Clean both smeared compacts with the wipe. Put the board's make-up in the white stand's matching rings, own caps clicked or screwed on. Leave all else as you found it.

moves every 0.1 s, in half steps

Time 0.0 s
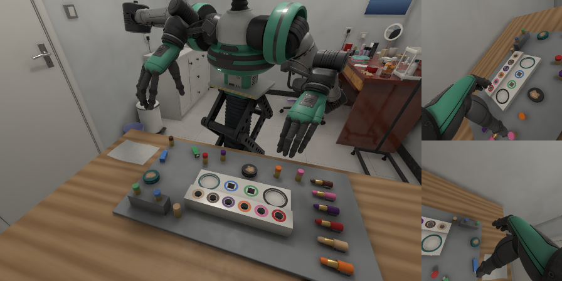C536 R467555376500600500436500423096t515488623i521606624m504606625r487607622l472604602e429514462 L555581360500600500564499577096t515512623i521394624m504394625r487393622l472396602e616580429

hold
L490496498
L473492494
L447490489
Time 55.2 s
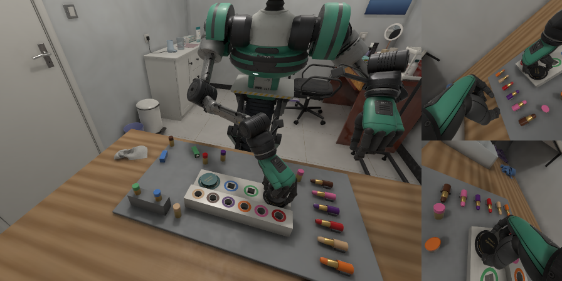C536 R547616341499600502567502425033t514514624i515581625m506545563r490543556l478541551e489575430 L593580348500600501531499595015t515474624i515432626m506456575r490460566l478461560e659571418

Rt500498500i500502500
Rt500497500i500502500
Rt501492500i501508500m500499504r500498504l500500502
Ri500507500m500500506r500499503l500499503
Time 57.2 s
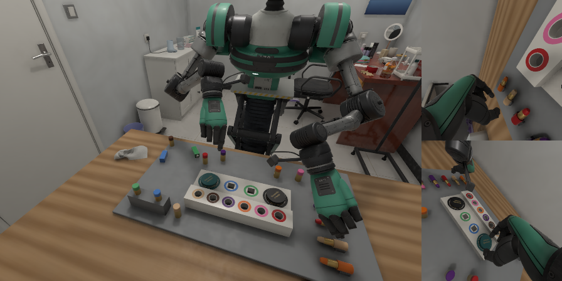C536 R502589371501600500504500400015t515525624i515567625m506544574r490540566l479540559e461579458 L572610312559579482531498595015t515474624i515432626m506456575r490460566l478461560e623573393

R406470563501536501500e450482567 L491530487493502490500
R406472563501534501500 L496514496
R412474557501532501500 L500504500
R422478551500528500500
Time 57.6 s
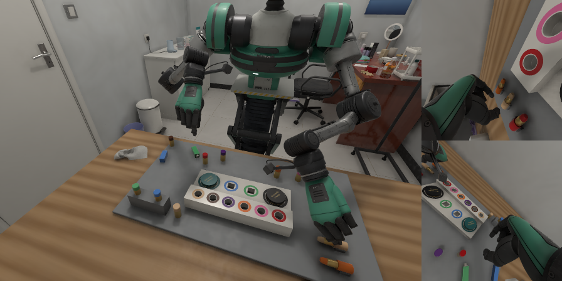C536 R484583383500600499481500402018t515524624i515570625m506543575r490540566l479539559e452575471 L571612311561577480532499595015t515474624i515432626m506456575r490460566l478461560e620574393

R435482542500524500500 L501502501500500500500
R446486535501520501500
R462490526501514501500
R481494515
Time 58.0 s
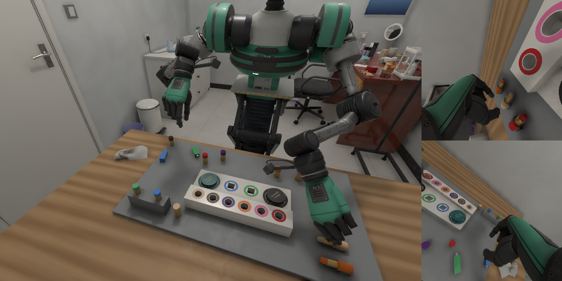C536 R475581389500600499469499405018t515524624i515570625m506543575r490540566l479539559e448572480 L572612311561577480532499595015t515474624i515432626m506456575r490460566l478461560e620574393

L500498500
hold
hold
L497516500
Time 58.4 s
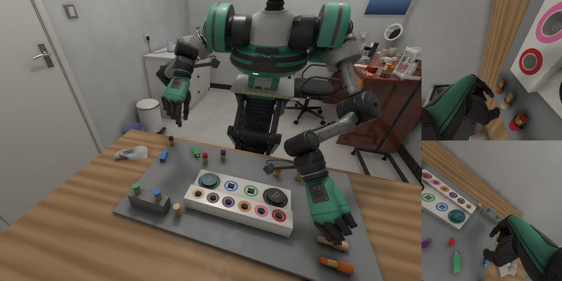C536 R474581389500600500469500405018t515524624i515570625m506543575r490540566l479539559e448572481 L572612311561577480532499595015t515474624i515432626m506456575r490460566l478461560e620574393

L494532503
L493542504
L494538503t500497500i500504500
L497534500t500495500i500506500
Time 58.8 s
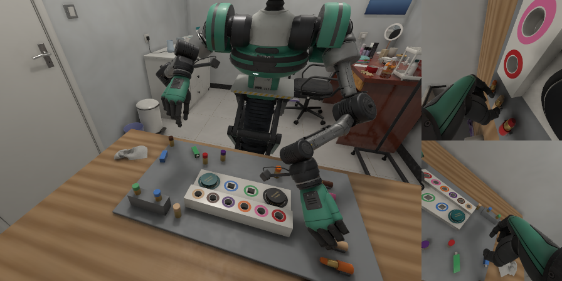C536 R474581389500600500469500405018t515524624i515570625m506543575r490540566l479539559e448572481 L570620312561577480532499595013t515473624i515434626m506456575r490460566l478461560e618575394

L500528500t500495500
L500516500t500496500i501506500
Lt500496500i501506500
Lt500496500i501506500
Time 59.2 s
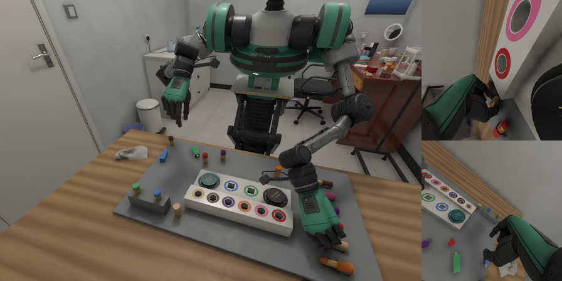C536 R474581389500600500469500405018t515524624i515570625m506543575r490540566l479539559e448572481 L570623311561577480532499595005t515468625i516440626m506456575r490460566l478461560e617576395

Lt500499500i500503499
Lt501495498i501506497m500500499r500500499l501500499
Lt501490497i501510496m500500497r500500497l501500497
Lt501488496i502511496
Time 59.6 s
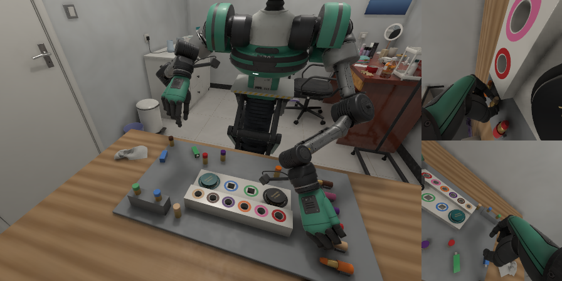C536 R474581389500600500469500405018t515524624i515570625m506543575r490540566l479539559e448572481 L570623311561577480532499595004t515468624i516442625m507456573r490460564l479461558e617576395

Lm500500497r500500497
Lm500500497r500500497l501500497
Lm500500497
Lm500500497r500500497
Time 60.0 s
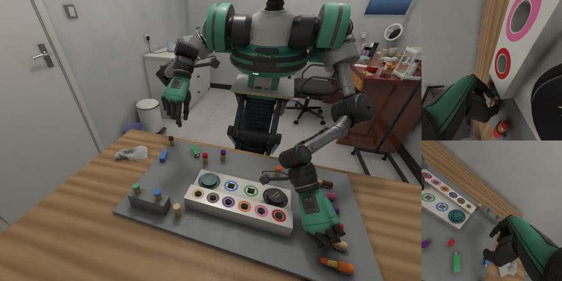C536 R474581389500600500469500405018t515524624i515570625m506543575r490540566l479539559e448572481 L570623311561577480532499595003t515468624i516442625m507456569r490460561l479461555e617576395

L500488500m500500497r500500497l500500498
L500470500503500503500
L499446501507502510500m500500497r500499498l500499498e519484488
L494428503512504519500
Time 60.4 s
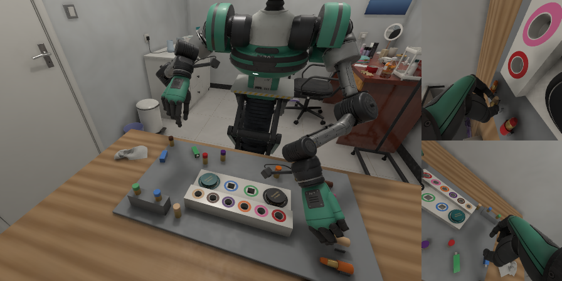C536 R474581389500600500469500405018t515524624i515570625m506543575r490540566l479539559e448572481 L570616312557580482533498594003t515468624i516442625m507456566r491460558l479460553e619575394

L488418505514506528500m500500497r499499498
L477418507517506534500
R500500500 L465426512519506536500m500499498r499499499l500499499
L455436516521506535500
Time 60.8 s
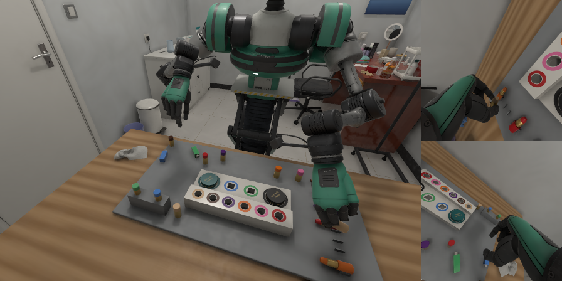C536 R474581389500600500469500405018t515524624i515570625m506543575r490540566l479539559e448572481 L564601314537592490538495592004t515468624i516442625m507455563r490459557l479459552e622572392

L448446520521506535500
L439456522519506536500r500498499l500499499
L433464525519506536500
L425472527519508536500
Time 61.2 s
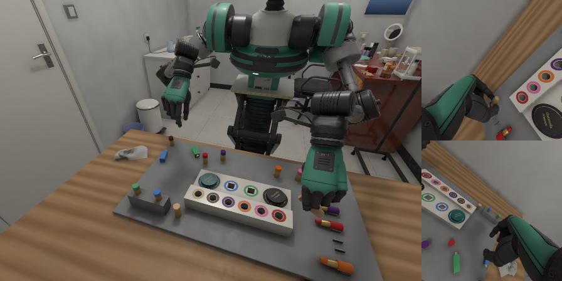C536 R474581389500600500469500405018t515524624i515570625m506543575r490540566l479539559e448572481 L551593319513599502543492590004t515468624i516442625m507455563r490457556l478458551e618571391

L419478529518508535500
L415486531518506535500
L409492533521506535500
L405498534521506535500
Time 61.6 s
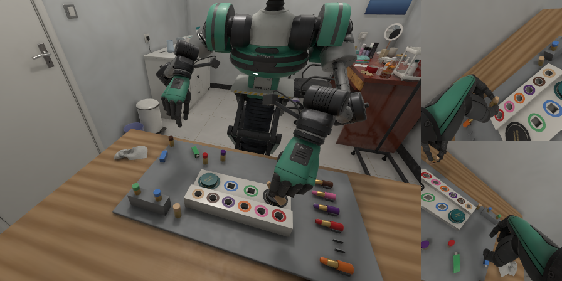C536 R474581389500600500469500405018t515524624i515570625m506543575r490540566l479539559e448572481 L532590326489598516550491586004t515468624i516442625m507455563r490457556l478458551e610573392

L402502534519506536500e460508509
L403506536518506535500e477502502
L405508534519506536500e490494495
L409512533519506536500e490494495
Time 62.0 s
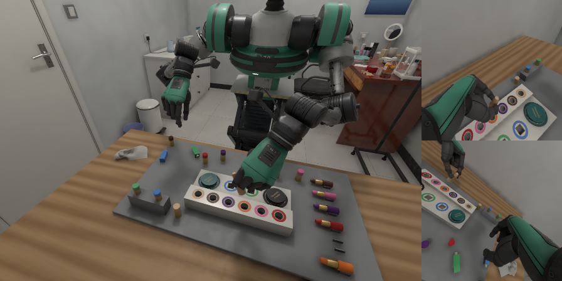C536 R474581389500600500469500405018t515524624i515570625m506543575r490540566l479539559e448572481 L512591334468590530556492583004t515468624i516442625m507455563r490457556l478458551e604573392

L412516530518506538500e492492497
L416520529518506538500e484498501
L425530527518506535500e474508513
L435540523518506535500e463520522
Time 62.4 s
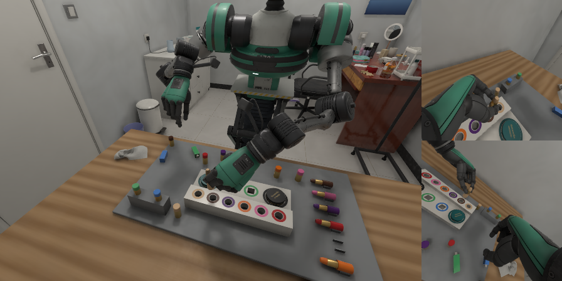C536 R474581389500600500469500405018t515524624i515570625m506543575r490540566l479539559e448572481 L495595340449575543561496579004t515468624i516442625m507455563r490457556l478458551e600573392

L452546516515504529500
L474544507512502522500
L490532504506502513500
L499516501
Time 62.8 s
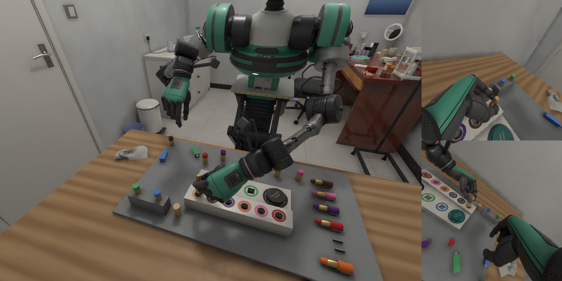C536 R474581389500600500469500405018t515524624i515570625m506543575r490540566l479539559e448572481 L489603342441564549563499578004t515468624i516442625m507455563r490457556l478458551e594576396

hold
hold
hold
hold
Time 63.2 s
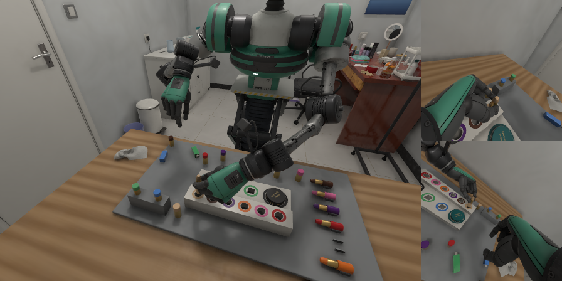C536 R474581389500600500469500405018t515524624i515570625m506543575r490540566l479539559e448572481 L489603342441564549563499578004t515468624i516442625m507455563r490457556l478458551e594576396

L497504497500500497500
L495506497499500496500
L495510497
L497512500
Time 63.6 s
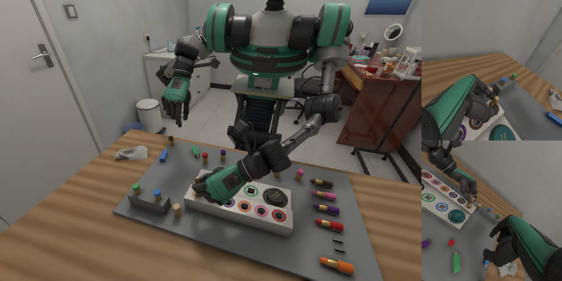C536 R474581389500600500469500405018t515524624i515570625m506543575r490540566l479539559e448572481 L489605342442565549563498578004t515468624i516442625m507455563r490457556l478458551e593575396

L500518500
L500522500
L500522500
L500520500
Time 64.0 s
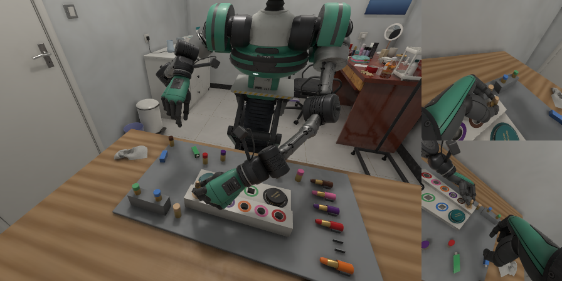C536 R474581389500600500469500405018t515524624i515570625m506543575r490540566l479539559e448572481 L489609342442565549563498578004t515468624i516442625m507455563r490457556l478458551e592575397

hold
hold
hold
L500502500t501491498i501507498
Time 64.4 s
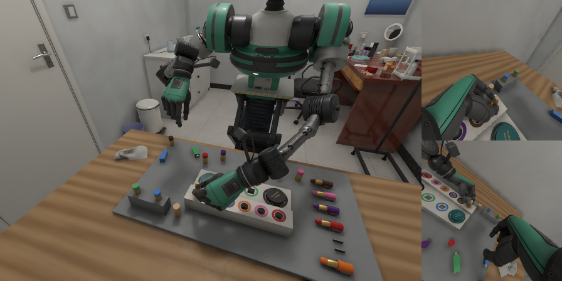C536 R474581389500600500469500405018t515524624i515570625m506543575r490540566l479539559e448572481 L489609342442565549563498578004t516468624i516442625m507455563r490457556l478458551e591575397

L500504500t500497499i500502499
Lt500501500i500499500
Li500499500
Lt500502500i500498500
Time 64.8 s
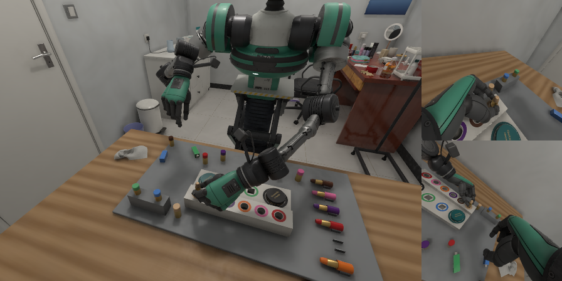C536 R474581389500600500469500405018t515524624i515570625m506543575r490540566l479539559e448572481 L489610342442565549563498578006t516469624i516441625m507455563r490457556l478458551e591575397

L500500500t500502500i500498500
Lt499506500i499493500m500500502r500501501l500501501
Li499493500m500499504r500501502
Lt499503500m500501505r500502506l500501504
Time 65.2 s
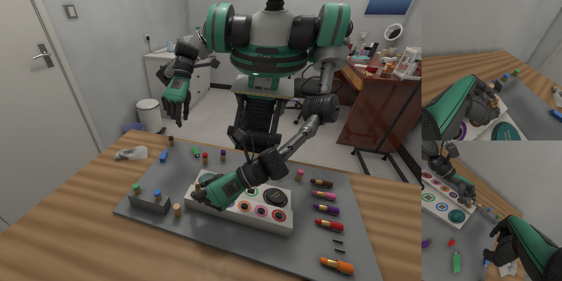C536 R474581389500600500469500405018t515524624i515570625m506543575r490540566l479539559e448572481 L489610342442565549563498578015t515474624i515434625m507454566r490458557l478459551e591575397

L500496500m500502507r500501504l501503505
Lr500501507l501502506
Lm499501505
Lr500501504l500499503
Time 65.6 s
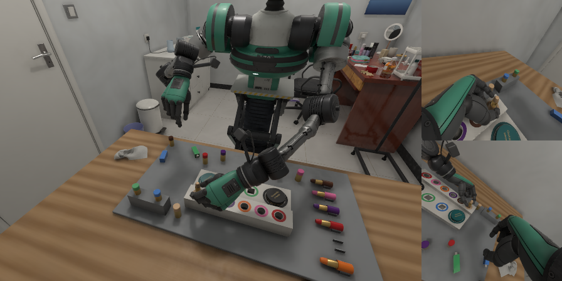C536 R474581389500600500469500405018t515524624i515570625m506543575r490540566l479539559e448572481 L489610341442565549563498578015t515474624i515432625m506457572r490459565l478461558e591575397

Lr500500502l500500502
Lm500499501
L501490501500500497500
L501472501499498496500
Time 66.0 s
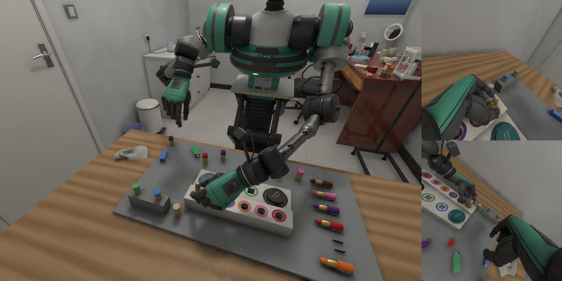C536 R474581389500600500469500405018t515524624i515570625m506543575r490540566l479539559e448572481 L489609342442566549563497578015t515474624i515432625m506456574r490459566l478461559e592575397

L501448501493498490500m500500501
L507432505488496478500
L517428507485494471500
L533440510483494466500
